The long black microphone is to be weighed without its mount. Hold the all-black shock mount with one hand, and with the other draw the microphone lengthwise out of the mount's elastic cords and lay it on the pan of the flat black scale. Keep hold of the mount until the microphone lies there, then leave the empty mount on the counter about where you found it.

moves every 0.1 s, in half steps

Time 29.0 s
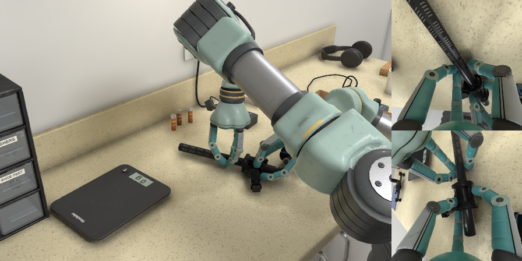C530 R538645465423563497562577517033t500498645i539519649m478518649e644626435 L520648474495598483547518587017t500534646i507496647m493496647e507553425

Lt500495500
Lt500499499i497501498
Lt500489496i485508489m515509490
Lt500479492i474515478m527515479
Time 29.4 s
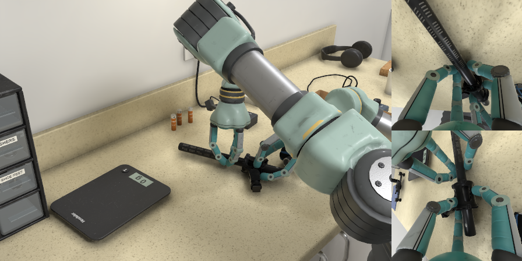C530 R538645465423563497562577517033t500498645i539519649m478518649e644626435 L520648474495598483547518587012t500530646i505498647m494498647e507553425

Lt500473488i467518469m533518469
Li468518470
Lt500474488
hold
L500496497501500499500
L497496497506500497500
L493496499511500494500
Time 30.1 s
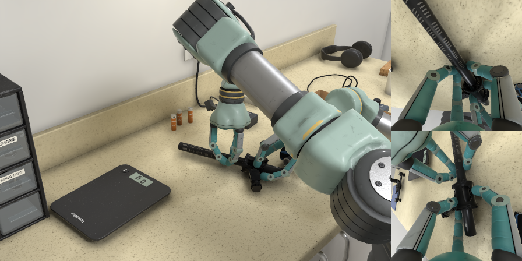C530 R538645465422563497562577517033t500498645i539518649m478518649e644626435 L519648474496599483547517587010t500529646i505498646m495498646e506553425

L490496499521500490500
L487496499531500486500
L489498497538500482500m533517470
L490500496541500479500
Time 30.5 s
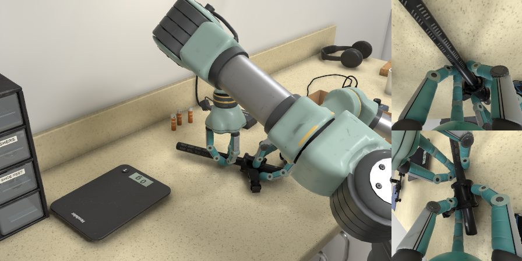C530 R537645465422563497562577517033t500498645i540516649m479518649e643626435 L518648474503600498548500588010t500530646i504498646m494499646e497553417

L493502499544500479500i469517471
Ri476492495 L493502499544498479500
Ri476492494m506496498 L494502500544498479500
Rm507495498 L496502499543498478500
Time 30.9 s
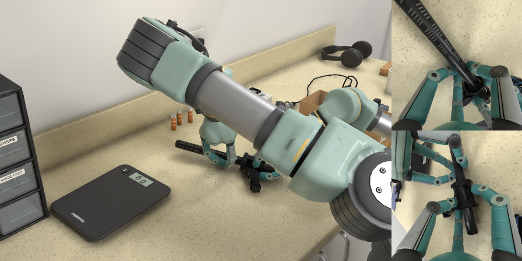C530 R537645465422563497562577517032t500499645i540516649m480518649e643626435 L518649474515596522546473585009t500529646i504499645m494499646e485557404

L494502497543500478500e438562423
L497502494543500478500t500482491i468513472m534514471
L499504496544500479500i467511473
L500502497541498479500
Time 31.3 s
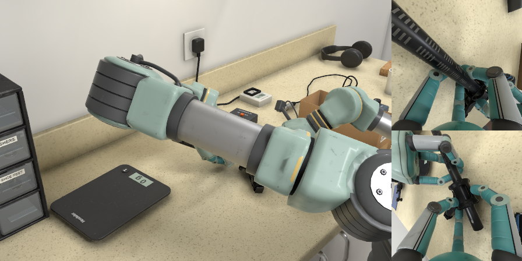C530 R538644465422562496561577518030t500499645i539515649m481518649e644626435 L517650474526587542542451576005t500516641i504506644m495506645e475568391

Rt500511493i477494495 L500500497530500485500t500486493i467511472
Ri478494495 Lm535511471
L503496497506500497500i466511471
hold
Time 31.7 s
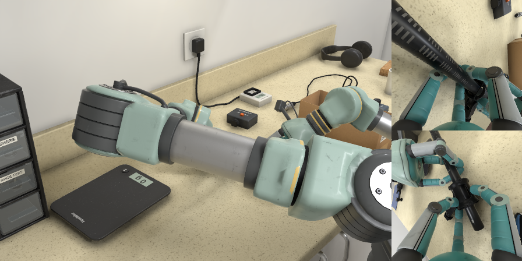C530 R538644465422562496561577517030t500500644i539515649m481518649e644626435 L517650475532577555537436567005t500516642i504506645m495506645e472573385

L503496497t500485492m535512470
hold
hold
L501494496493496504500
L501494496484494510500
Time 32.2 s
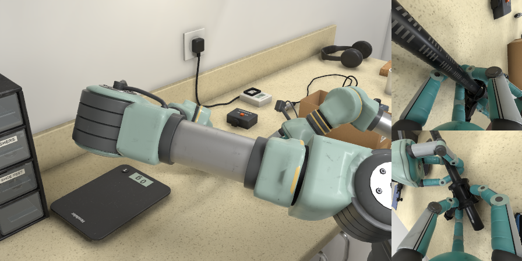C530 R538644465422562496561577517029t500500644i539515649m481518649e644626435 L517651475532577555537436568005t500516642i504506645m495506645e472573385

L501494493474490514500
L501494493467486518500i465512470
L500494492463484520500
L499494493462484521500t500487494i467510474m534511473
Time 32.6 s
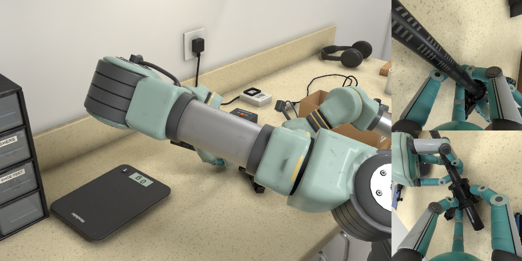C530 R538644465422562496561577517030t500500644i539515649m481518649e644626435 L516651474520588542537453580005t500516642i504506645m495506646e477565393

L500492492463486520500t500492497i473507481m528507481
L500492492465486521500
L501492493465486521500t500491496i472508480m529508480
L501492493463484522500
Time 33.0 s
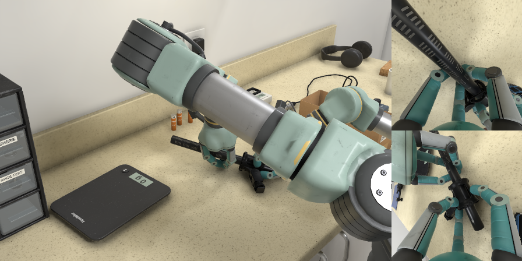C530 R538644465422562496561577517030t500500644i539515649m481518649e644626435 L516650472506597523534476591005t500517643i504506646m495506646e486555404

L503492494462484521500
L503492494463486520500m529508479
L503492494467488518500t500490495
L501492496474490514500i471508479
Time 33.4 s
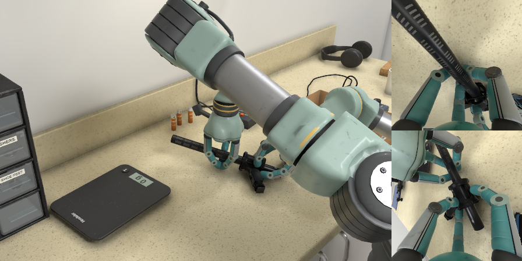C530 R538644465422562496561577517029t500500645i539515649m481518649e644626435 L515650471493600501527501596005t500517643i505506646m495506647e497551416

L501492496484492510500t500489495m530508478
L503494497493496504500i470509478m531509477
Lt500488494i470509477
Li469509476m532509476
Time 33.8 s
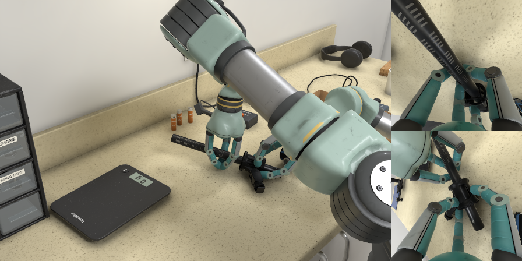C530 R538644465422562496561577517030t500500644i539515649m481518649e644626435 L515649470489599494524509597005t500516643i505506646m495506647e502550419

Lt500487494m532510475
Lt500504499i483501489m514504491
Lt500513500i504490501m493496501
Lt500511498
Lt500512498i504490501m493495501
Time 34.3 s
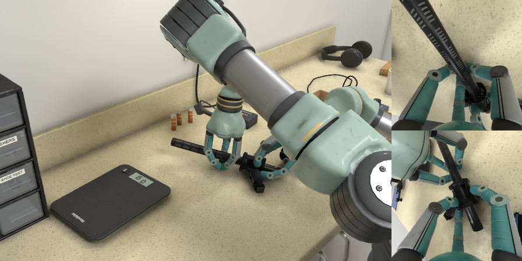C530 R538644465422563496561577517030t500499645i539515649m480517649e644626435 L515649471489599494524509597012t500526643i506499646m491504647e502550419

Lt500513498i506494500m494496502
Lt500516501i506496500m497498502
Lt500509503i505497500m499497500
Lt500504504m501495499
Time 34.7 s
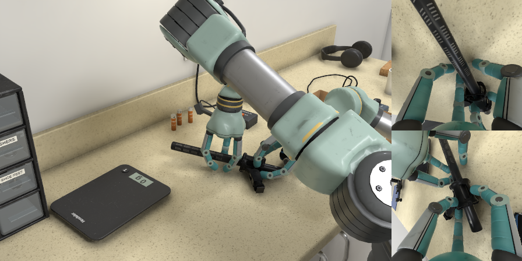C530 R538645465422563496561577517030t500499645i538515649m480517649e644626435 L515649470490599494524508597031t500542642i512493647m486500649e502550419

Lt500500503m501494498
Lt500500503m500495499
Lm499496499
hold
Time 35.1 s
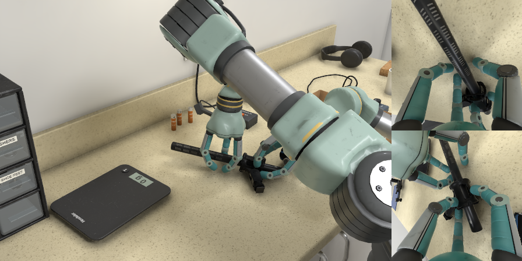C530 R538644465422563497562577517029t500499645i538515649m480517649e644626435 L515649470490599494524508597032t500543646i513492647m487494647e502550419

hold
L497484500t500495500i519489500m481488500
L494470503t500496500i520488500m480488500
L491454506500504503500
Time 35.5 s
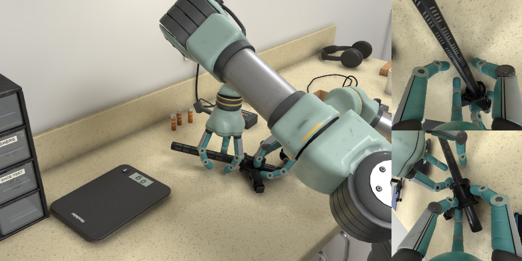C530 R538644465422563497562577517029t500500645i538515649m480517649e644626435 L515647471490599494524508597049t500539647i526485647m474485647e501549419

L490450507499508507500
L486456511497514514500e520484509
L484470513496520521500e520498517
L484484513494526525500e520508523
